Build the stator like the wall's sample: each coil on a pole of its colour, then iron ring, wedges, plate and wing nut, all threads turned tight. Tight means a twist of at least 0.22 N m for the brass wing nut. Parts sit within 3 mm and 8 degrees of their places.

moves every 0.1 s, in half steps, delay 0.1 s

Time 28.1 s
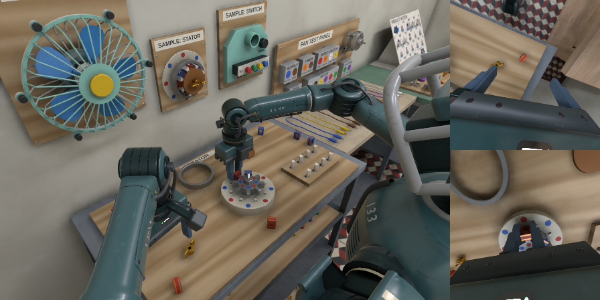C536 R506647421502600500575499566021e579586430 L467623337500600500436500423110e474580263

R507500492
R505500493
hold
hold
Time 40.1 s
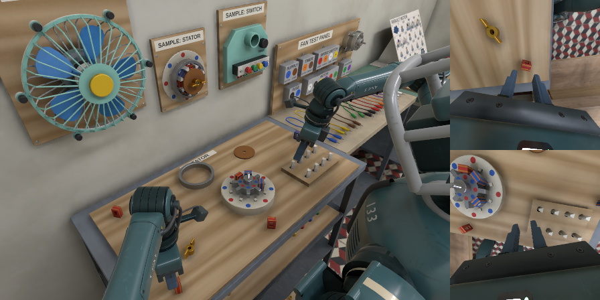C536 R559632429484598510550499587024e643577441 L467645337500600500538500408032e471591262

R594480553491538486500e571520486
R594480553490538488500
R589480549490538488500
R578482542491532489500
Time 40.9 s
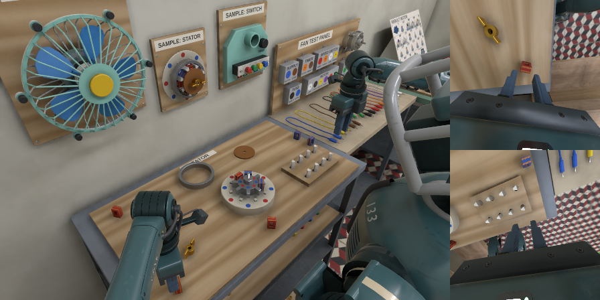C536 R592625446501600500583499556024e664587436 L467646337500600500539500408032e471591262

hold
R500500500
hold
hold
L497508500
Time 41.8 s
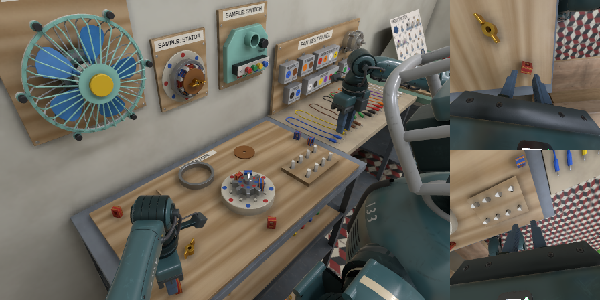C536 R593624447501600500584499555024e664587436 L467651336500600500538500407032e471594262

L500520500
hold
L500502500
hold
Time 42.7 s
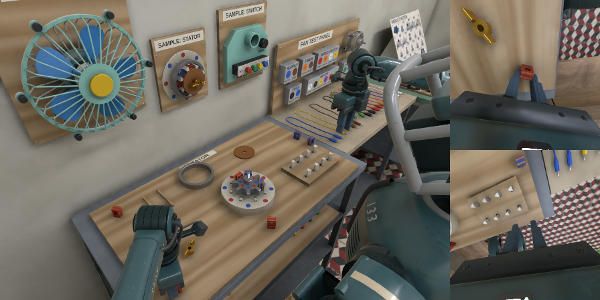C536 R593624447501600500584499555024e664587436 L467654336500600500538500407021e470595262

hold
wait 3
L500488500
L501476502
L504464505500496500500
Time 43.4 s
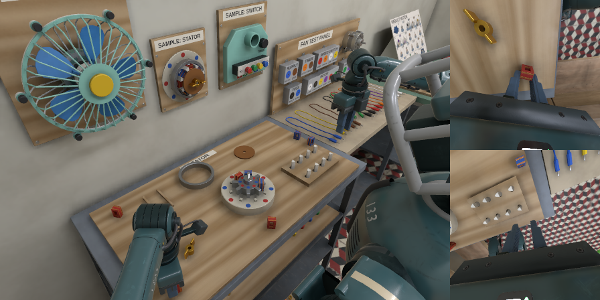C536 R593624447501600500584499555024e664587436 L467652336500600500538500407021e470594262

L510460510500490500500
L526470525500476500500
L544482542500462500500
L562490558500446500500e488458564
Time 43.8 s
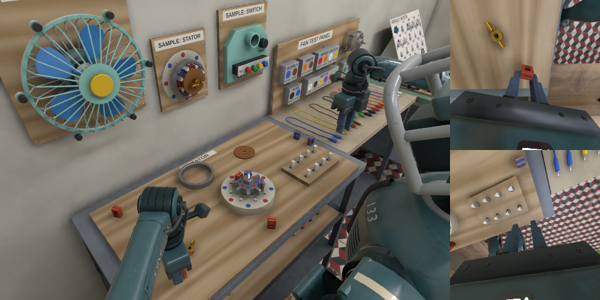C536 R593624447501600500584499555024e664587436 L472645342499600500554500416021e469590267

L574492569500434500500e490446583
L579490575500428500500e494446595
L579490578500426500500e502450601
L581490578500424500500e510452605
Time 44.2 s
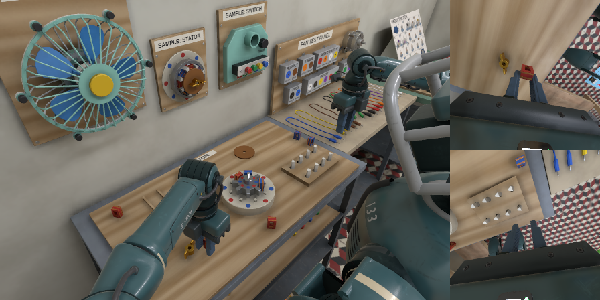C536 R593624447501600500584499555024e664587436 L491643360499600499592501461021e468578288

L581490578500426500500e520452605
L581490578502424499500
L581490578503424500500
L583490580501424502500
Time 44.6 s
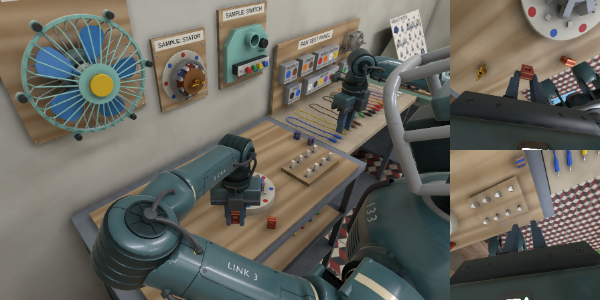C536 R593624447501600500584499555024e664587436 L507641376499600500600501510021e474568311

L580490579500426500500
L572490570500434500500e558470581
L559494557500444500500e554476564
L542504543502458499500
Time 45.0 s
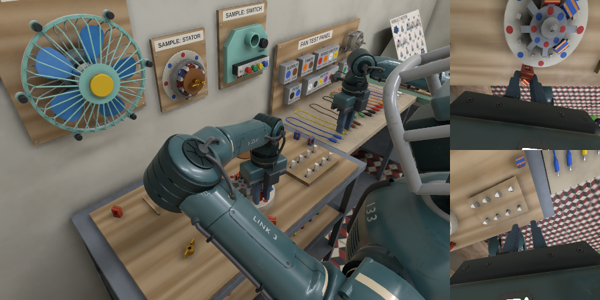C536 R593624447501600500584499555024e664587436 L523639391499600499582501557021e487562331

L527516527502474499500
L512524511500486500500
L503524503
L500514500
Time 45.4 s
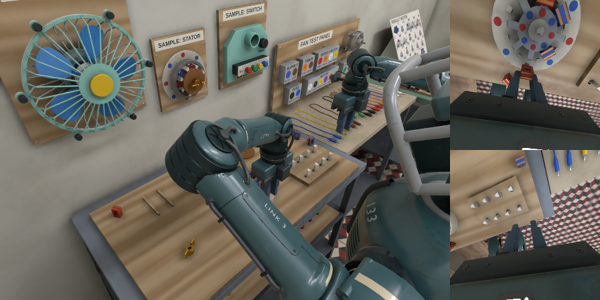C536 R593624447501600500584499555024e664587436 L527643395500600499574501567021e490563336

hold
hold
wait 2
L497502503
L495504507503502500500
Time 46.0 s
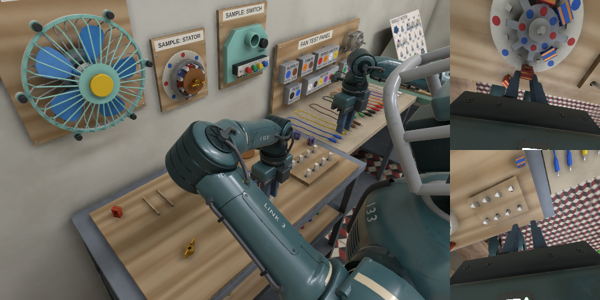C536 R593624447501600500584499555024e664587436 L527644395500600500574501567021e490564336

L495508507
L495510507501500502500
L497512505501500502500
L498510501
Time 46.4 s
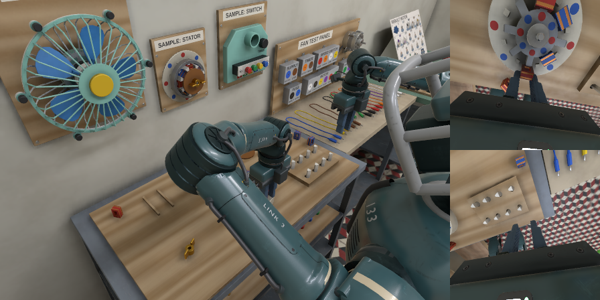C536 R593624447501600500584499555024e664587436 L526647397499600501575500566021e490565337

hold
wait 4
L498502501
L497500503
L494500505500498500500
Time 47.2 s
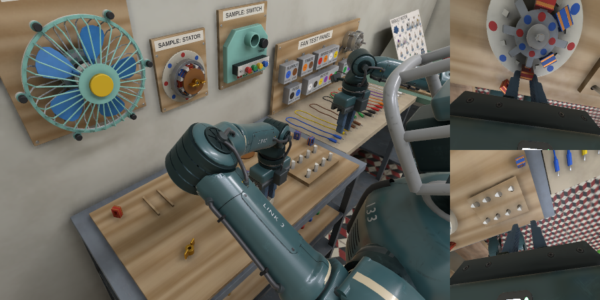C536 R593624447501600500584499555024e664587436 L526647397499600501575500566021e489565337

L493500508
L493500508
L493500508
L493500508
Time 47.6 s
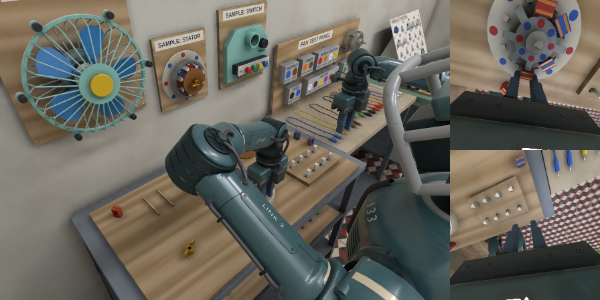C536 R593624447501600500584499555024e664587436 L524647398499600501574500567021e489566337

L493500508
L493500508
L493500508
L493500508
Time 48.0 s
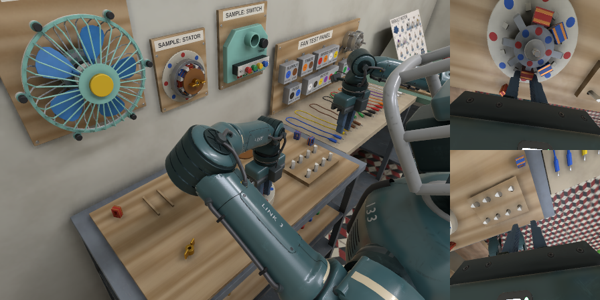C536 R593624447501600500584499555024e664587436 L523647400499600501574500567021e489566338

L495500507
hold
hold
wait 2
L498500501500500500510
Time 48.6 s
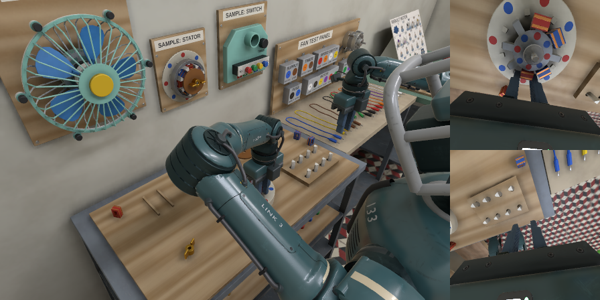C536 R593624447501600500584499555024e664587436 L522647401499600501574500567021e489567338

L498500501500500500503
hold
hold
hold
